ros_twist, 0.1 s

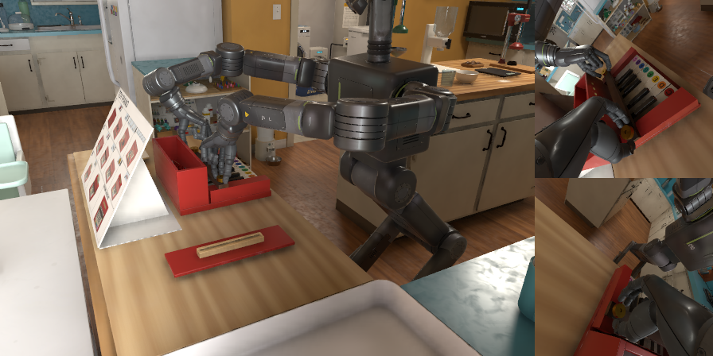R 482 -260 954, 10 13 -99, -99 10 -9, 32, tips 15 23 124, 24 70 125, 6 70 125, -9 41 65, -22 40 58. L 483 -24 954, 14 9 -99, -1 100 9, 31, tips 15 -24 124, 24 -70 125, 6 -70 125, -10 -39 64, -21 -39 59. Base. Camera 835 928 1416, -41 -81 -42, -89 45 1

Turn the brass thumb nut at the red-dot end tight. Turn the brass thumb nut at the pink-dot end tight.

right_twist: {linear: {x: -0.006, y: 0.002, z: 0.005}, angular: {x: 0.00, y: 0.00, z: 0.00}}
right_gripper: {position: 0.029}
right_thumb: {thumb_x: -0.001, thumb_y: 0.022, thumb_z: -0.001}
right_index: {index_x: 0.000, index_y: -0.013, index_z: -0.007}
right_middle: {middle_x: -0.002, middle_y: -0.014, middle_z: -0.002}
right_ring: {ring_x: 0.000, ring_y: 0.000, ring_z: 0.000}
right_little: {little_x: 0.010, little_y: -0.011, little_z: 0.002}
left_twist: {linear: {x: 0.000, y: 0.000, z: 0.000}, angular: {x: 0.00, y: 0.00, z: 0.00}}
left_gripper: {position: 0.029}
left_thumb: {thumb_x: -0.004, thumb_y: -0.019, thumb_z: -0.001}
left_index: {index_x: 0.000, index_y: 0.011, index_z: 0.000}
left_middle: {middle_x: 0.000, middle_y: 0.011, middle_z: 0.000}
left_ring: {ring_x: 0.000, ring_y: -0.009, ring_z: 0.016}
left_little: {little_x: 0.000, little_y: 0.000, little_z: 0.000}
cmd_vel: {linear: {x: 0.000, y: 0.000}, angular: {z: 0.00}}
